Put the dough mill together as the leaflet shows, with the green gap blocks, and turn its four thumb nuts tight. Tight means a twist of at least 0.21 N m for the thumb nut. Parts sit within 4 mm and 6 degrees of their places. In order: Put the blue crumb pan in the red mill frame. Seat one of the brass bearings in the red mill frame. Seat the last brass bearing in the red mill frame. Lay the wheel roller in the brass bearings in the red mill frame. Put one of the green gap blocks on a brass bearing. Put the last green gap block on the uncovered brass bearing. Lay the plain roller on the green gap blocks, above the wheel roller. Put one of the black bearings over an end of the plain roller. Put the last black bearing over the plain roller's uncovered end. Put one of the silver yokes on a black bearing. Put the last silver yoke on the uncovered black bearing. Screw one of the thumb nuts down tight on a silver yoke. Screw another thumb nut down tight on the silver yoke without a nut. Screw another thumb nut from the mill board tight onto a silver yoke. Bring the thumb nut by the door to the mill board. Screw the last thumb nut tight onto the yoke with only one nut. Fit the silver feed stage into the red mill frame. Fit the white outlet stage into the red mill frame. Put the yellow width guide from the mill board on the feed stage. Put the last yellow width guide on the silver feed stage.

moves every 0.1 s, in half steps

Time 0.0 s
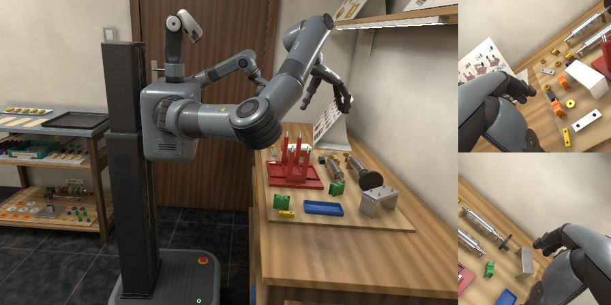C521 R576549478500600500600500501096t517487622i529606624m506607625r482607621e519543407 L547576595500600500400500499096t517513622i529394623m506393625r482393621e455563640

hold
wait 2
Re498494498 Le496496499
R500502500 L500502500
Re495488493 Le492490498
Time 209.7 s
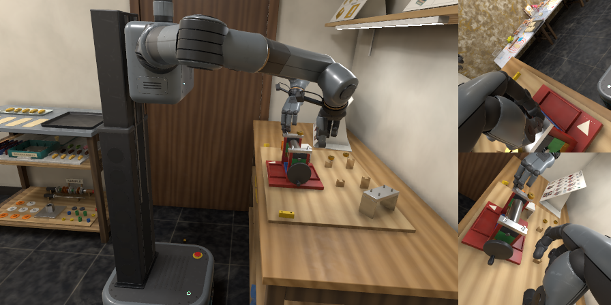C521 R573574461500600500531500595028t518516608i527577609m506544575r487540566e490504404 L563589544503600498539500592000t519453619i524444624m506452619r486457556e510528626

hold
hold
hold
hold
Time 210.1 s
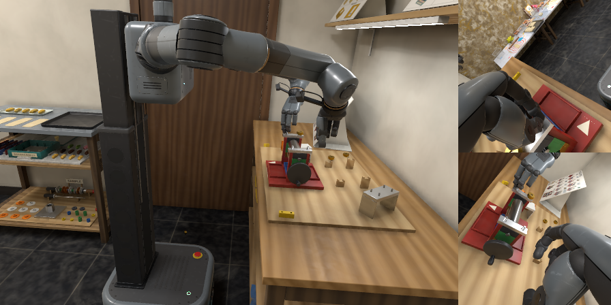C521 R573574461500600500531500595028t518516608i527577609m506544575r487540566e490504404 L563589544503600498539500592000t519453619i524444624m506452619r486457556e510528626

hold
L501500494501500504500t501484492
L502496490503500507500t500490495i499509496m500498500r500501502
L503496478t499507502i500498499m500488504r500501505
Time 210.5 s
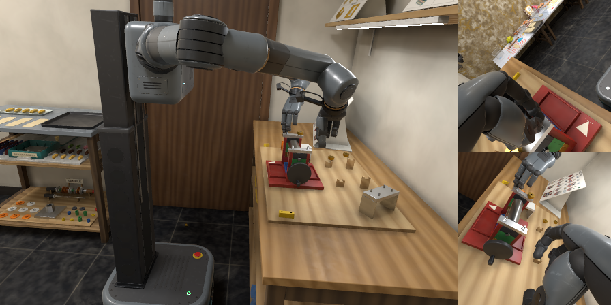C521 R573574461500600500531500595028t518516608i527577609m506544575r487540566e490504404 L563588544500600500539500592000t519453619i524444624m506453619r486457556e511528625

L506500466t498521504i501489500m500479505r500502509
L512502464t498522504i501488501m500482505r500501507
L522506476t497520502i501489501m500488502r500501505
L529504515t498514501r500501503
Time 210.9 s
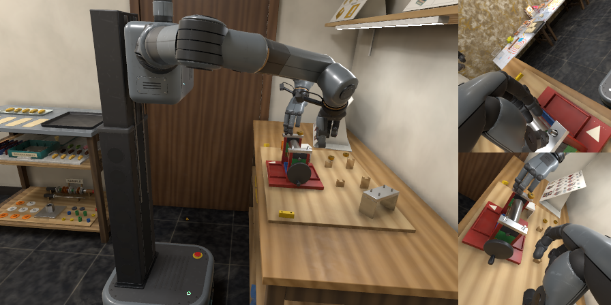C521 R573574461500600500531500595028t518516608i527577609m506544575r487540566e489504404 L565588538500600500539500592025t517475624i525433624m506433624r487459565e515530620

L526500549t500503500
R499498506 L502498548t500498500
L479500528t501496500
L469500511
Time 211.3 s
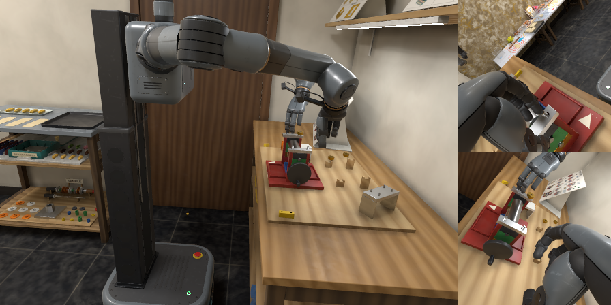C521 R573574462500600500531500595028t518516608i527577609m506544575r487540566e490504404 L567588546500600499539501592031t517478624i526429625m506430624r487460567e512529624

L469502511i500501500
R500502498 L471502512t500499500e483488523
L472502508
L469502481
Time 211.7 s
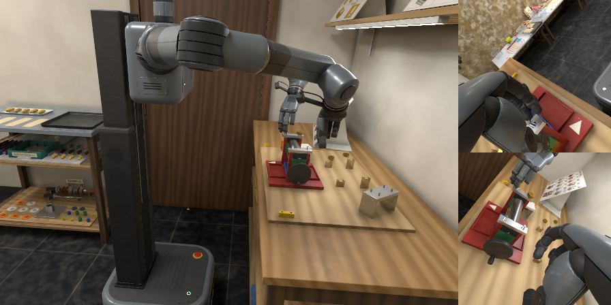C521 R573574461500600500531500595028t518516608i527577609m506544575r487540566e490505404 L560588548500600500539500592030t517476624i526430624m506429625r487460567e508527629

L474500453
L495500458
L521500478
L533500489
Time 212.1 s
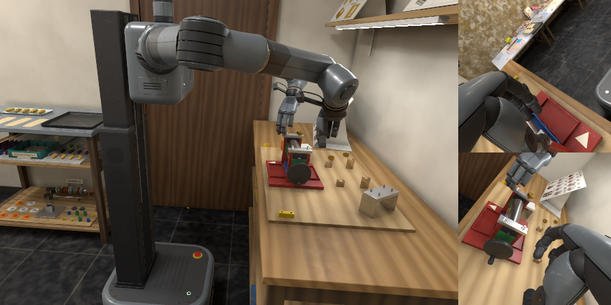C521 R573574461500600500531500595028t518516608i527577609m506544575r487540566e490505404 L559588541500600500539500592029t517476624i526430624m506430624r487460567e511529626

L531500491
L528500486
L528498486
L527498516
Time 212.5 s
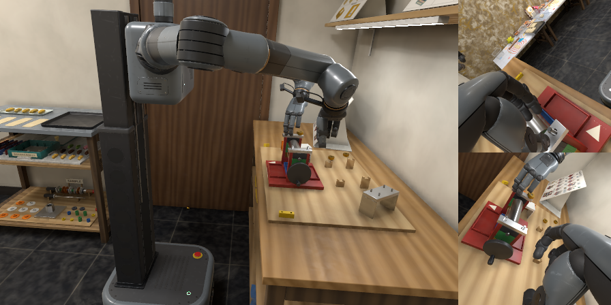C521 R573574461500600500531500595028t518516608i527577609m506544575r487540566e490505404 L566588538500600500539500592029t517476624i526430624m506430624r487460567e515530620

L524500547
R500498502 L502500546
L480500526e482488525
L470500514
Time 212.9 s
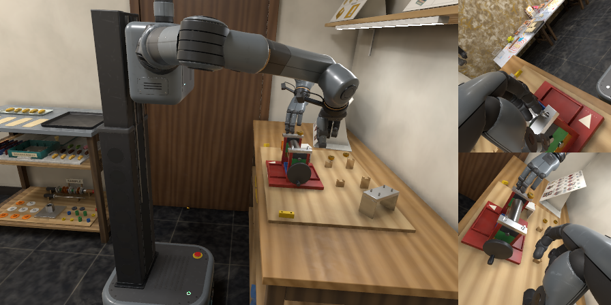C521 R573574461500600500531500595028t518516608i527577609m506544575r487540566e490504404 L567588545500600499539501592030t517476624i526429625m506430624r487460567e512529624

L469502511
L468502513i500502500
L469502509
L471500481m500502500
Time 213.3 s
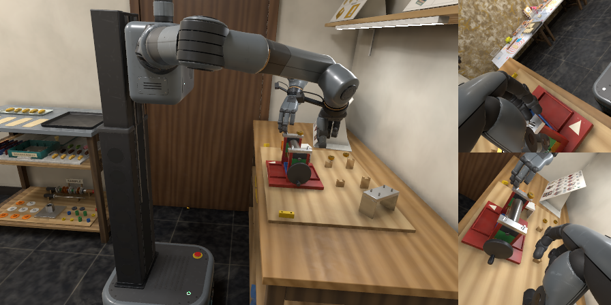C521 R573574461500600500531500595028t518516608i527577609m506544575r487540566e490504404 L560589548500600500539500592030t517476624i526431625m506429625r487460567e508527629

L476500454
L497500458
L521500478
L531500489
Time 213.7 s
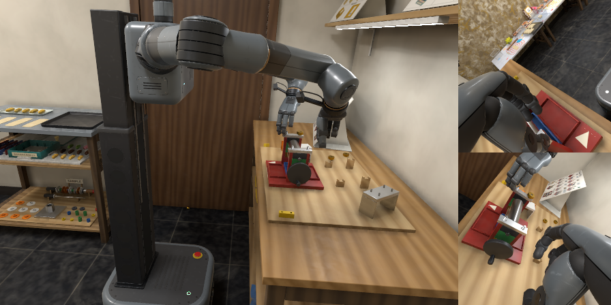C521 R573574461500600500531500595028t518516608i527577609m506544575r487540566e490504404 L559589541500600500539500592029t517476624i526431625m506431625r487460567e511529625

L531500491
L528500486
L528500486
L528498514
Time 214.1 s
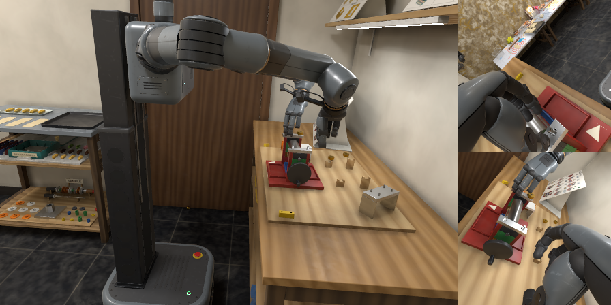C521 R573574461500600500531500595028t518516608i527577609m506544575r487540566e490504404 L566589538500600500539500592029t517476624i526431625m506431625r487460567e515530620

L524498547e495488511
L502500546
L480500526
L468500513
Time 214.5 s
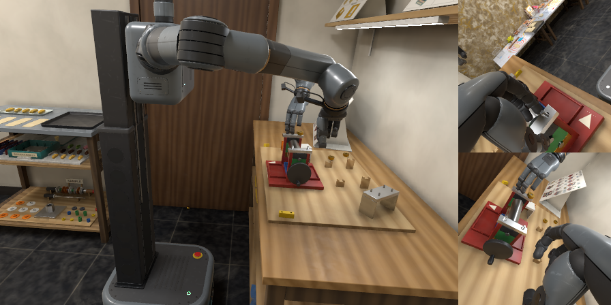C521 R573574461500600500531500595028t518516608i527577609m506544575r487540566e490504404 L567589545500600499539501592030t517476624i526429625m506431625r487460567e513528624

L468502513
L470500514
L469502509
L471502483
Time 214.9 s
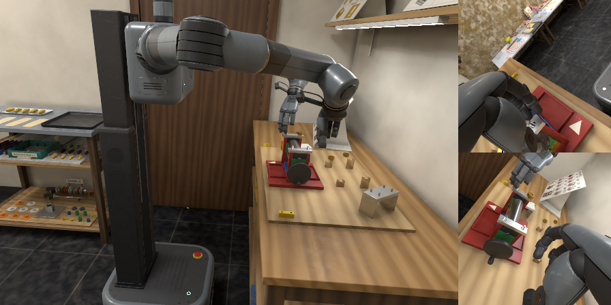C521 R573574461500600500531500595028t518516608i527577609m506544575r487540566e490504404 L560589548500600500539500592030t517476624i526431625m506429625r487460567e508528629

L476500454
L495500458
L519500478
L533500489
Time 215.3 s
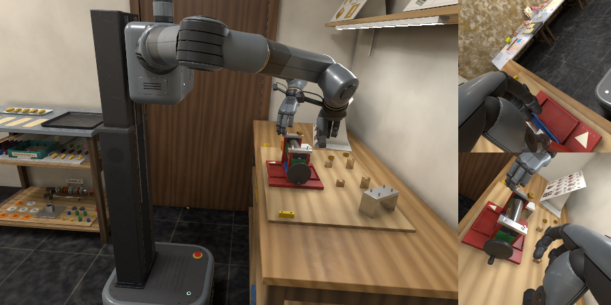C521 R573574461500600500531500595028t518516608i527577609m506544575r487540566e490504404 L559589541500600500539500592029t517476624i526431625m506431625r487460567e511529626

L531500491
L528500486
L528498486
L528498514e508492494
